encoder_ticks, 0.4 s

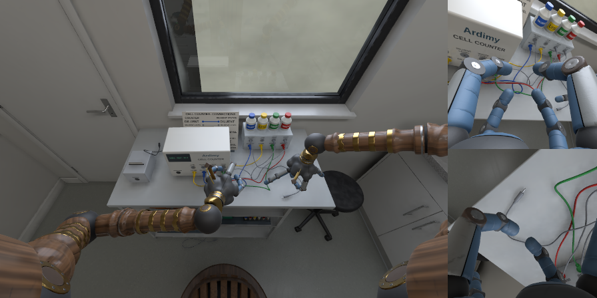R joints 58 92 -127 111 78 -54 47, 572 -354 955, 0 1 -100, 99 15 0, 22, tips 0 -21 163, 146 0 158, 0 21 163, -146 0 158. L joints 53 44 -127 137 -25 -86 -125, 533 -20 1085, 85 -22 -48, 37 -39 84, 56, tips 0 38 178, 37 0 178, 0 -38 179, -38 0 179. Torso joints 516. Base. Head 0 50. Camera 116 -4 1755, 64 0 -77, 0 -100 0
2711,3098,604,3307,2930,1430,2582,22,0,-21,163,146,0,158,0,21,163,-146,0,158,2656,2547,605,3608,1768,1068,628,56,0,38,178,37,0,178,0,-38,179,-38,0,179,516,0,0,2048,2049,2618

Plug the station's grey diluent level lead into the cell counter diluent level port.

2705,3091,604,3285,2942,1430,2564,22,0,-21,163,146,0,158,0,21,163,-145,0,158,2649,2543,621,3594,1781,1077,624,56,0,37,178,37,0,178,0,-38,179,-39,0,178,516,-37,19,2048,2049,2618
